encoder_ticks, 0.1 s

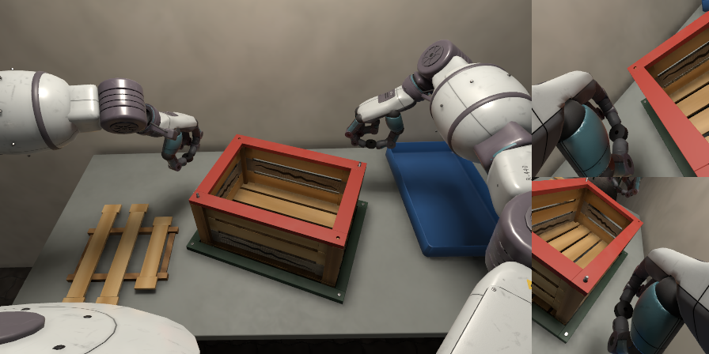R joints 138 28 -102 51 138 -83 -77, 914 -167 188, -2 -1 -100, -12 99 -1, 11, tips 24 35 133, 26 78 135, 9 56 78. L joints -13 119 56 121 75 -63 62, 709 259 195, -1 1 -100, -100 3 1, 11, tips 25 -36 133, 27 -78 135, 9 -56 79. Torso joints 283. Base. Camera 191 -175 764, 65 28 -71, 36 -93 -3
3615,2369,883,2623,3620,1101,1176,11,24,35,133,26,78,135,9,56,78,1896,3406,2683,3430,2902,1334,2748,11,25,-36,133,27,-78,135,9,-56,79,283,0,0,2048

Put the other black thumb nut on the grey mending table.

3612,2409,861,2693,3596,1243,1306,0,24,39,131,27,70,132,9,56,79,1901,3386,2628,3368,3002,1483,2468,0,25,-40,131,28,-70,132,9,-56,79,282,0,0,2048
